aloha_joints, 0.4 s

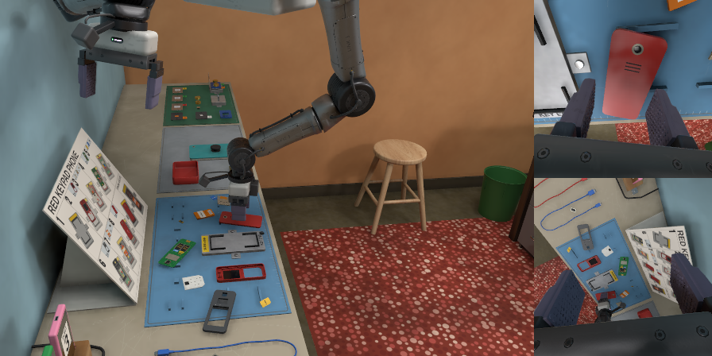R joints 72 -11 -74 69 -125 100 41, 527 167 517, 19 -3 -98, 52 -84 13, 94. L joints -25 7 -41 88 -12 -64 -14, 98 56 44, 0 -1 -100, -86 -52 0, 57. Torso joints 680. Base. Camera 980 802 771, -71 -53 -48, -61 80 2
[-0.433, 0.128, -0.710, 1.529, -0.204, -1.117, -0.238, 0.60, 1.264, -0.197, -1.288, 1.213, -2.182, 1.750, 0.719, 1.00, 0.680, 0.000, 0.000, 0.000]

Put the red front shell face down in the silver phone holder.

[-0.434, 0.277, -0.618, 1.652, -0.017, -0.897, -0.267, 0.69, 1.265, -0.197, -1.288, 1.213, -2.182, 1.750, 0.719, 1.00, 0.679, 0.000, 0.000, 0.000]
